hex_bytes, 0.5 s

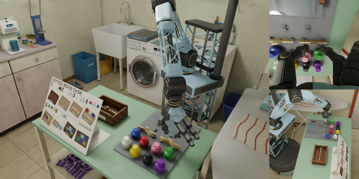R 200 750 833, 3 100 -3, 80 -5 -60, 34, tips 0 -29 175, 30 124 157, 0 27 178, -30 125 157. Camera 1670, 1 51 86, 100 -1 0

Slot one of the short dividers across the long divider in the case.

7EF7D798F800800801C7E800800800800800800800800800800800800
